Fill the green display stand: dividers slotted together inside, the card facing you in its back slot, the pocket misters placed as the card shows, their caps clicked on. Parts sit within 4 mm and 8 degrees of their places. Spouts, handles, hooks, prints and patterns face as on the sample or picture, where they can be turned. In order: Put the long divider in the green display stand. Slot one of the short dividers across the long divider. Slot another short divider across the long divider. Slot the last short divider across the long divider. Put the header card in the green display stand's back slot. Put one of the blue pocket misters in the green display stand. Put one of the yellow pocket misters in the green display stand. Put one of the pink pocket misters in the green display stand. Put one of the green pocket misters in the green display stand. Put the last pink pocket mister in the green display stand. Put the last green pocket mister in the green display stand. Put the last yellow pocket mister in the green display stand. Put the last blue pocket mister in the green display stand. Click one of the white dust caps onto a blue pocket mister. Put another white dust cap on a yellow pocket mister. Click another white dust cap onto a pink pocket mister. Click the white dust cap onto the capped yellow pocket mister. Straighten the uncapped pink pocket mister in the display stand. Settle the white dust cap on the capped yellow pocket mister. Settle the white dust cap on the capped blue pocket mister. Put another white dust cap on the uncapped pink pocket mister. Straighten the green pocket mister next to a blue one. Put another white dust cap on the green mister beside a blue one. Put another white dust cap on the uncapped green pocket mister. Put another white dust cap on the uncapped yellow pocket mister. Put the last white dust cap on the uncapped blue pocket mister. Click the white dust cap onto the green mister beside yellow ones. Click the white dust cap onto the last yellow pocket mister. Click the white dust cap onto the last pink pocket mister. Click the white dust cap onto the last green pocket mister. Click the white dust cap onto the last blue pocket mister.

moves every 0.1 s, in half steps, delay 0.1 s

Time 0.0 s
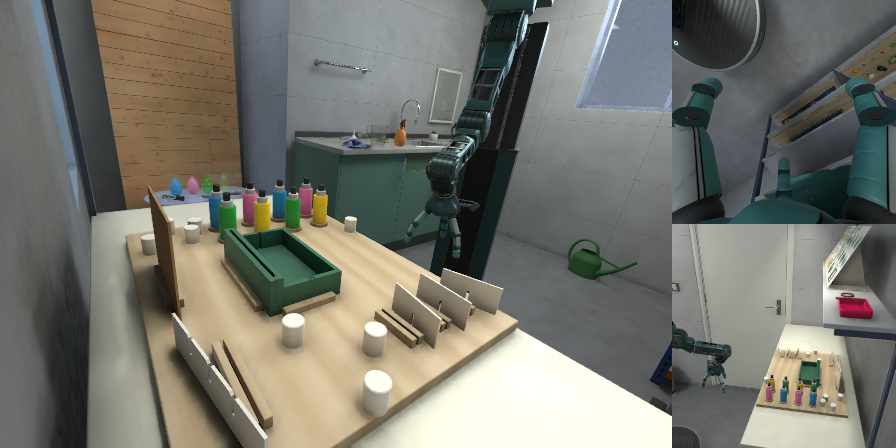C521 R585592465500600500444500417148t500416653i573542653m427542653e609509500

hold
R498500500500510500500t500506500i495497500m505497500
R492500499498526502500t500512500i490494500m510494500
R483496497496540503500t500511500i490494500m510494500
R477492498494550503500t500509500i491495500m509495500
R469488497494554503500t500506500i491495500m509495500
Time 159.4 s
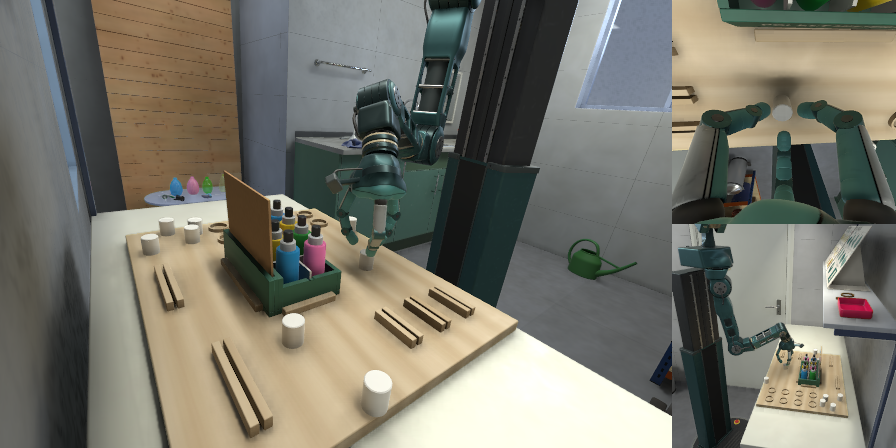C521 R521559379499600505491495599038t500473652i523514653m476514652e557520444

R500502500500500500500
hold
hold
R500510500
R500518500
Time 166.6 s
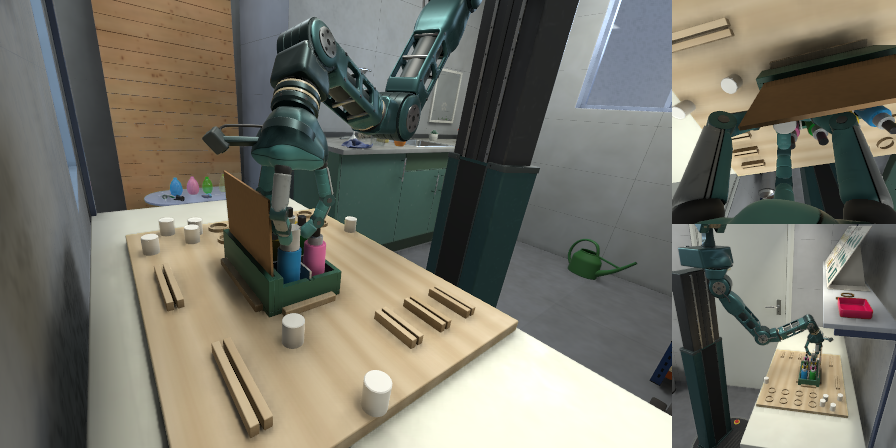C521 R489544351500600502512498599029t500478651i519511652m480512652e532505416

R500458498m497502500
R501430494500498502500t500497501
R502416489498496502500
R506426473498494502500
R511450456498494500500
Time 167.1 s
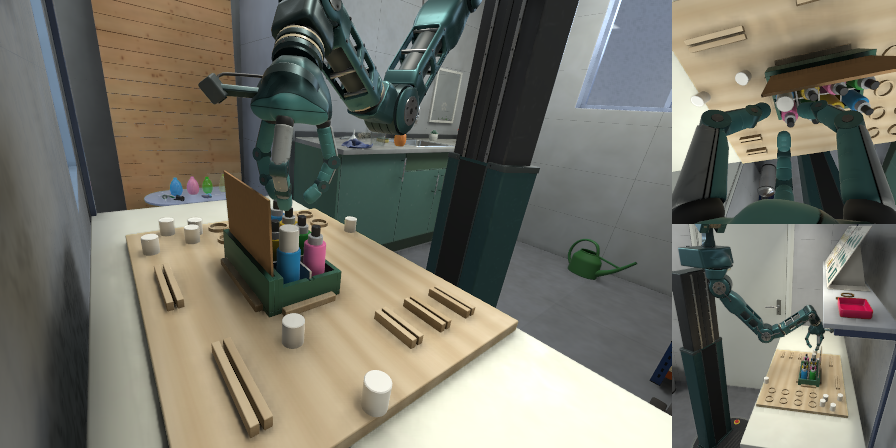C521 R489528349498600501510500599038t500473652i524514652m477513652e529502412

R516480435498494500500
R516508424498494502500
R516534433498492502500
R511554452496492503500
R507578468496494503500
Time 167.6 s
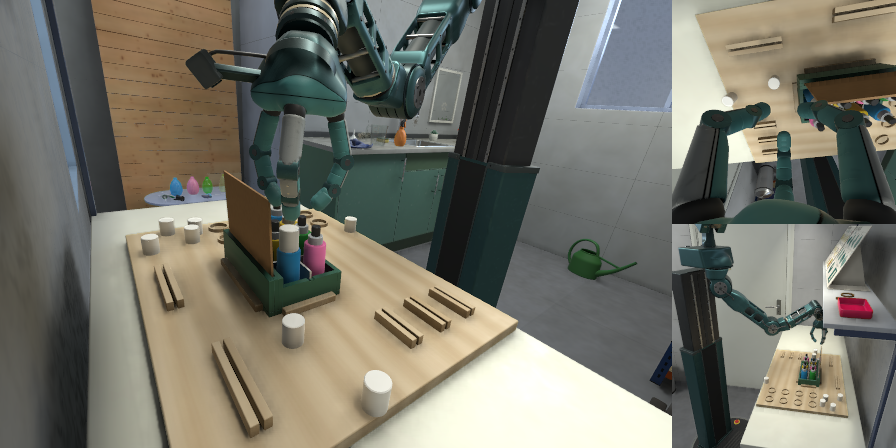C521 R493531330497600499503501600038t500473652i524514652m477513652e529494401

R503598481497494505500
R501606492497492505500
R501602496496492503500
R502580500
R500556500498498502500
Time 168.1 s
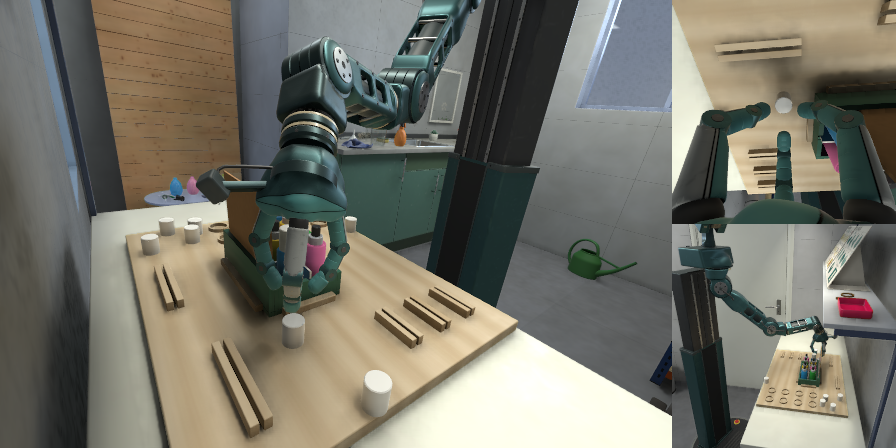C521 R494554327495600498497502600038t500473652i524514652m477513652e531496402

R500530502
R500508502498500500500
hold
hold
R500508500
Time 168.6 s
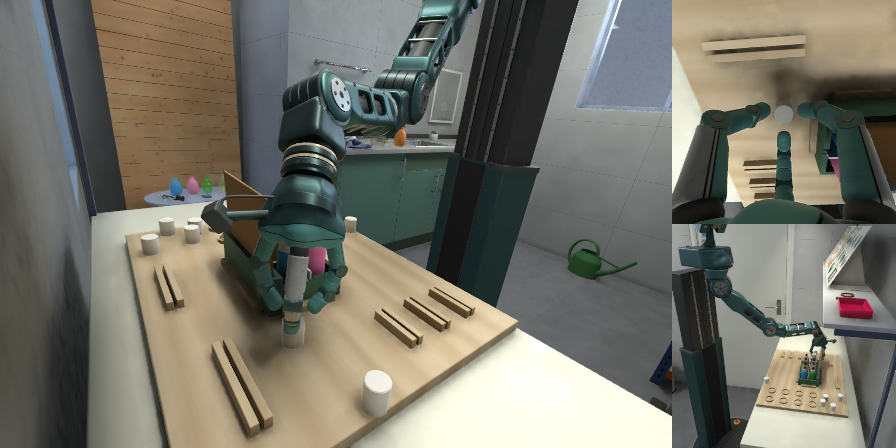C521 R494560328494600496497503600038t500473652i524514652m477513652e531496403

R500516498
R500518498
R500518500
hold
hold
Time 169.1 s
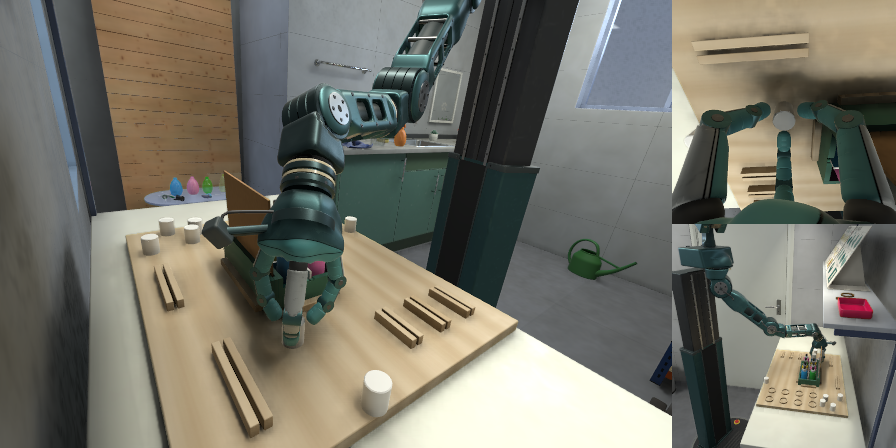C521 R494564327494600497497503600038t500473652i524514652m477513652e531495402

hold
R500502500t500505500i496498500m503498500
R500504500
Rt500505500
Rt500505500i496498500m503498500
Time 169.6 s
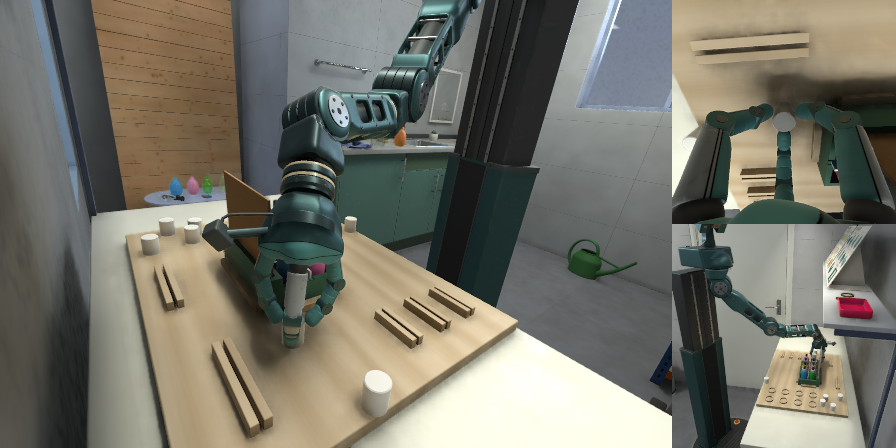C521 R494564327494600497497503600030t500478652i520512652m479512652e531495402

Rt500505500i496498500m503498500
Rt500505500i496498500m503498500
Rt500501500i499500500m501500500
R500496500t500507496i491495495m509495495
R500482502t500514492i482489489m518490490
R500462502t500519490i476486485m523487486
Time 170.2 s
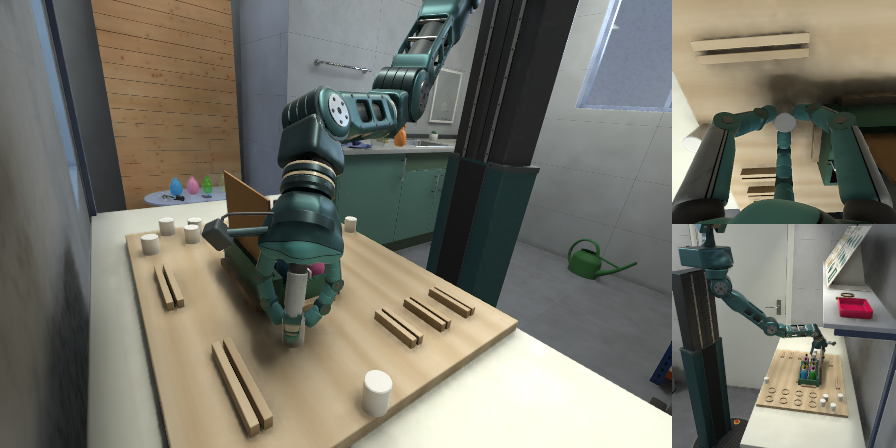C521 R494564327494600496497503600024t500481653i518510652m481511652e531495402

R498436502500498500500i477487486
R499414504
R497404507
R496404511502498498500
R492402515
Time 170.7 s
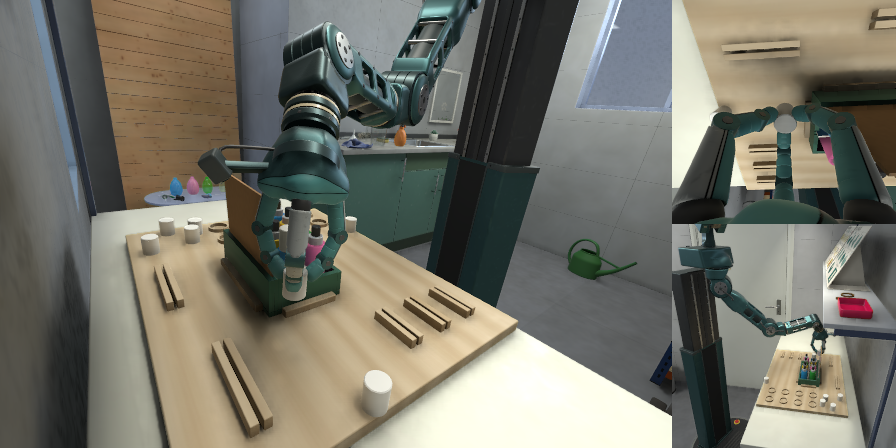C521 R493543329494600496496504600021t500483651i517510651m482510651e531496403

R491406522502498498500
R489418532
R485430543502498500500
R477456558
R475482569502498498500
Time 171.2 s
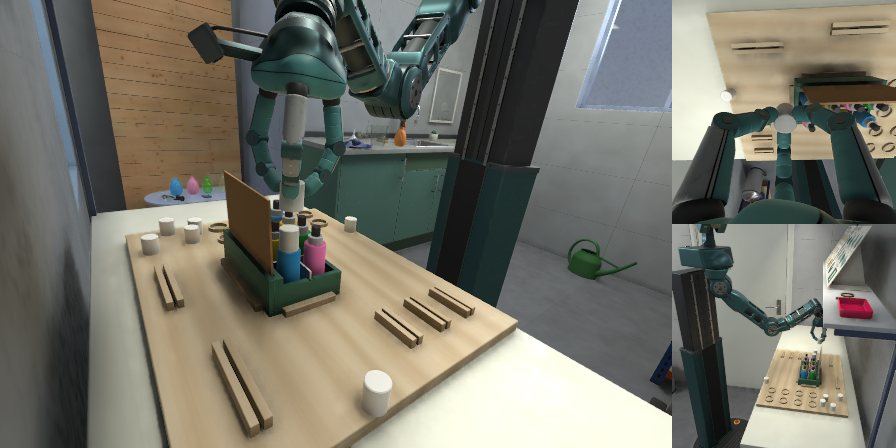C521 R490520337495600496494503600021t500483651i517510651m482510651e526495405

R470510578502498498500
R470532580
R475554569502498500500
R482566552
R490560528500498500500
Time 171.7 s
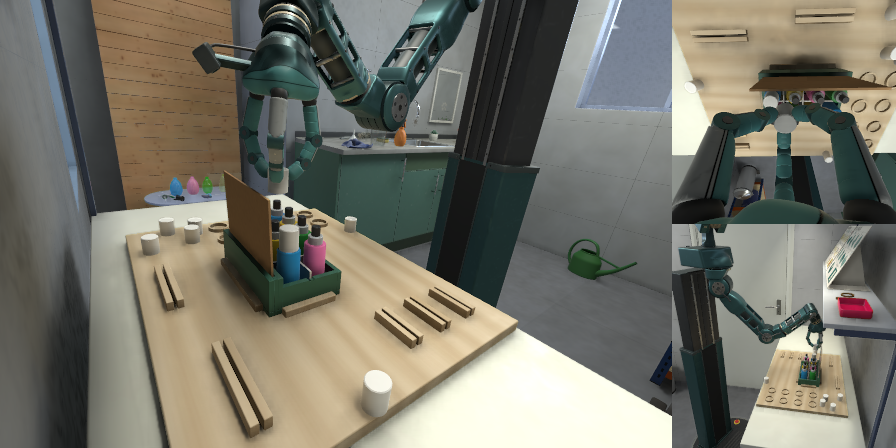C521 R483526356496600497492503600021t500483651i517510651m482510651e525501415

R496546511
R498524502
R500508500
hold
Rt500515492i477488486
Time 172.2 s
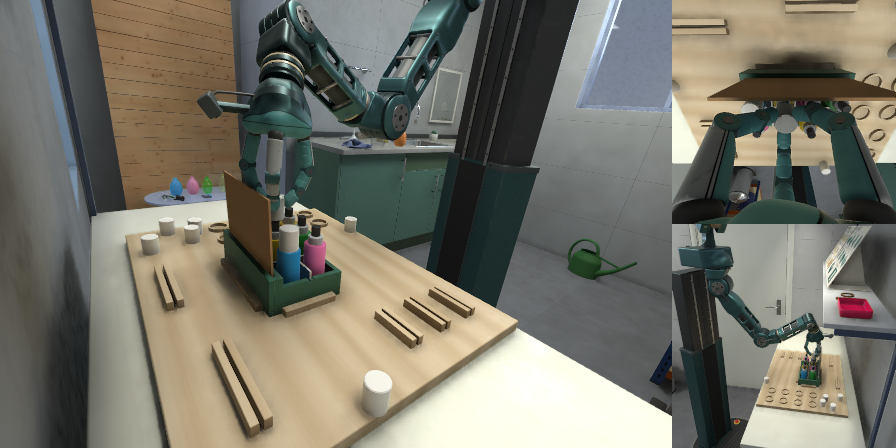C521 R482536360496600497491503600021t500484651i517510652m482510651e527505420

Ri477488486m523488486
R500500498502500500500t500518490i473486482m527486482
R499506494506500497500t500521488i469484479m531484479
R501514492509500494500i469484478m531483478
R501522494i468484478m532483478
R500526498502500498500i469484478m531484478
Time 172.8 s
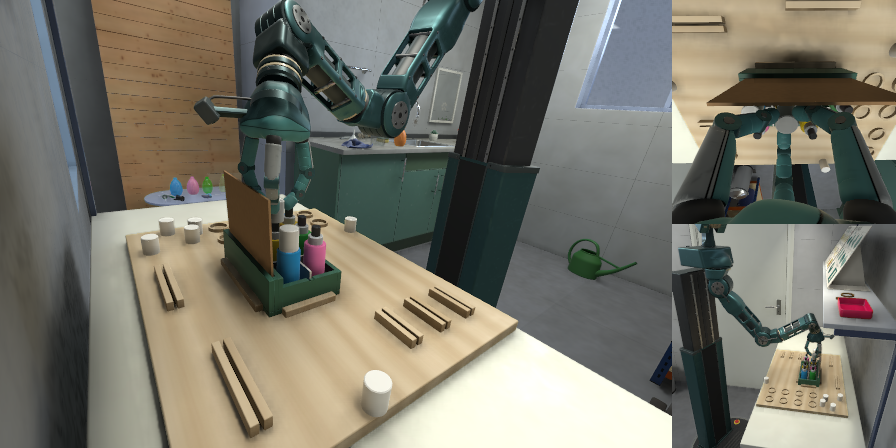C521 R482537359498600501491499600020t500485651i517510651m482510651e526504418

R500526500i468484478m531484478
R500524502i468484478m531484479
R500526500t500519489i468485478m532484479
R500528498i468485478m532484479
R500530500i468485478m532484479
